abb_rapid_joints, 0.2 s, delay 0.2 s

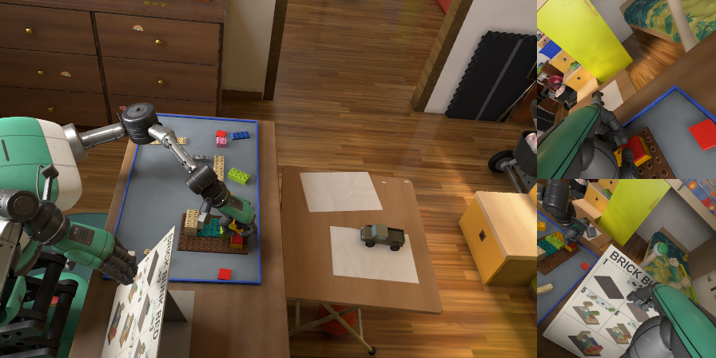R joints 159 63 -68 119 -75 111 -120, 424 -206 1032, 0 0 -100, 100 0 0, 96, tips 15 -12 123, 21 106 124, 4 106 125, -13 107 122, -28 104 102. L joints 129 27 -86 85 69 -80 58, 701 44 823, -1 0 -100, -100 3 1, 0, tips 18 -36 106, 19 -58 107, 7 -43 72, -10 -40 63, -21 -39 58. Torso joints 28. Base. Camera 648 -717 1821, 10 70 -71, 99 -3 11
T_ROB_R: MoveAbsJ [159.0,62.6,-67.7,119.0,-75.0,111.5,-120.3], vmax, fine, tool0;
T_ROB_R: g_MoveTo 96.0;
T_ROB_R: Set_thumb [14.9,-12.0,123.1];
T_ROB_R: Set_index [21.1,105.6,124.2];
T_ROB_R: Set_middle [3.9,106.3,125.3];
T_ROB_R: Set_ring [-12.5,106.7,121.6];
T_ROB_R: Set_little [-28.1,104.4,102.2];
T_ROB_L: MoveAbsJ [129.0,26.7,-86.2,85.3,68.5,-79.8,58.4], vmax, fine, tool0;
T_ROB_L: g_MoveTo 0.0;
T_ROB_L: Set_thumb [17.9,-36.4,105.5];
T_ROB_L: Set_index [18.5,-58.0,106.7];
T_ROB_L: Set_middle [6.5,-42.6,71.8];
T_ROB_L: Set_ring [-9.7,-40.0,62.8];
T_ROB_L: Set_little [-21.3,-38.9,58.0];
Set_torso [27.7];
Set_base [0.0,0.0,0.0];

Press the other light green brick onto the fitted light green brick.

T_ROB_R: MoveAbsJ [158.9,62.7,-67.8,119.1,-75.0,111.4,-120.3], vmax, fine, tool0;
T_ROB_L: MoveAbsJ [129.3,26.5,-85.8,84.8,68.9,-80.3,58.0], vmax, fine, tool0;
T_ROB_L: g_MoveTo 7.9;
T_ROB_L: Set_thumb [17.8,-29.7,106.7];
T_ROB_L: Set_index [17.5,-63.1,107.8];
T_ROB_L: Set_middle [6.5,-43.3,74.3];
T_ROB_L: Set_ring [-9.8,-39.9,65.7];
T_ROB_L: Set_little [-21.1,-39.1,59.2];
